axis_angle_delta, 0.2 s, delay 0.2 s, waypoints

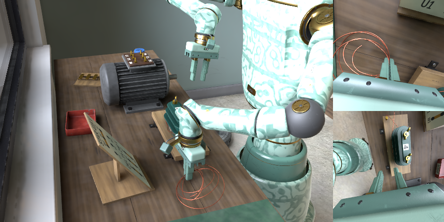R 346 -53 201, 17 14 -98, 98 7 19, 30. L 482 241 22, 0 -1 -100, 9 -100 1, 2. Base. Camera 788 1015 716, -25 -83 -49, -96 29 0

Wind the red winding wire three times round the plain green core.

right position: 0.3 1.0 0.0
left position: 0.4 0.1 0.2; rotation: -0.12 0.21 0.97 3.1
base: 0.0 0.0 0.0
